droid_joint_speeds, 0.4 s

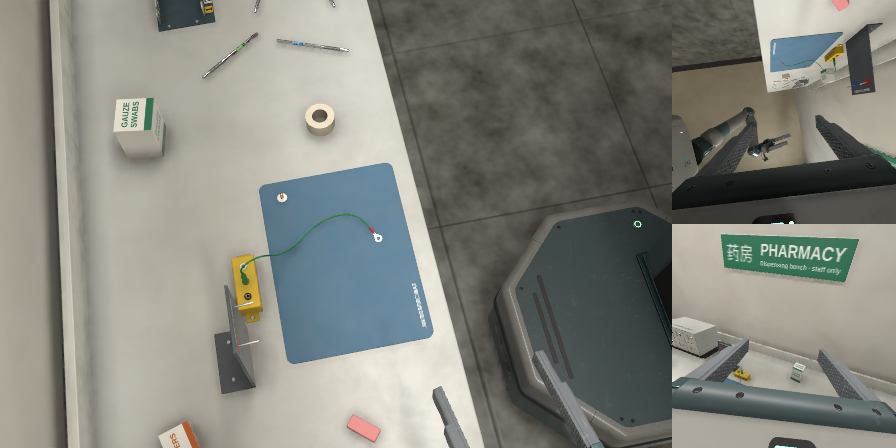R joints 54 52 -9 143 -127 87 42, 583 -279 411, 93 29 -22, 29 -96 -3, 128. L joints 21 40 9 110 117 -84 133, 527 253 220, 16 -97 -17, 99 15 3, 115. Torso joints 682. Camera 712 423 1102, -5 -41 -91, -98 19 -3

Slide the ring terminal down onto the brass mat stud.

[0.00, 0.00, 0.00, 0.00, 0.00, 0.00, 0.00, 0.00, 0.35, -0.28, -0.45, 0.08, -0.50, -0.14, -0.89, 0.32, 0.001]
